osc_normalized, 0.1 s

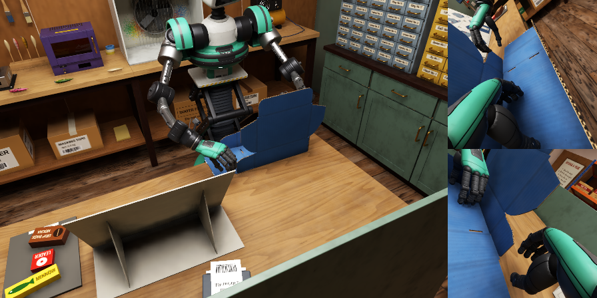R 679 -237 851, 24 28 -93, 61 70 37, 36, tips 15 22 124, 21 72 125, 4 73 125, -13 73 121, -27 75 109. L 603 31 816, 2 -1 -100, -22 98 -1, 84, tips 15 4 124, 21 -96 125, 4 -94 124, -13 -97 122, -27 -95 107. Base. Camera 1536 -544 1584, -77 27 -58, 37 93 -6

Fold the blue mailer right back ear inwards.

[0.000, 0.000, 0.000, 0.000, 0.000, 0.000, 0.24, 0.000, 0.000, 0.000, 0.000, 0.000, 0.000, 0.000, 0.000, 0.000, 0.000, 0.000, 0.000, 0.000, 0.000, 0.000, 0.000, 0.000, 0.000, 0.000, 0.000, 0.000, -0.73, 0.006, -0.008, -0.002, 0.000, 0.000, 0.000, 0.000, 0.000, 0.000, 0.000, 0.000, 0.000, 0.000, 0.000, 0.000, 0.000, 0.000, 0.000]
